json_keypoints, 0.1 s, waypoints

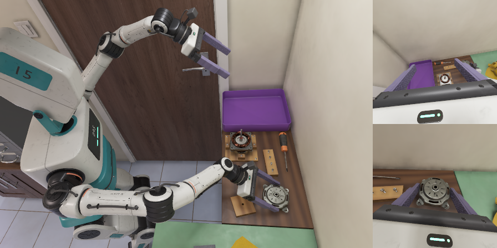R 756 -326 32, 68 -41 -61, -51 -86 0, 100. L 689 23 467, 71 -29 -65, -38 -92 0, 128. Base. Camera 451 -648 970, 5 66 -75, 96 -24 -15
{"right": {"points": [673.6, -277.5, 104.4, 786.2, -274.9, 31.5, 724.9, -378.0, 31.8]}, "left": {"points": [603.9, 57.8, 544.2, 660.3, -45.5, 466.7, 716.7, 91.3, 466.6]}, "base": [0.0, 0.0, 0.000]}

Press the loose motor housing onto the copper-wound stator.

{"right": {"points": [666.4, -223.9, 164.1, 776.9, -225.6, 91.7, 720.0, -320.5, 91.6]}, "left": {"points": [603.4, 58.5, 544.8, 659.9, -44.8, 467.2, 716.5, 92.0, 467.5]}, "base": [0.0, 0.0, -0.001]}
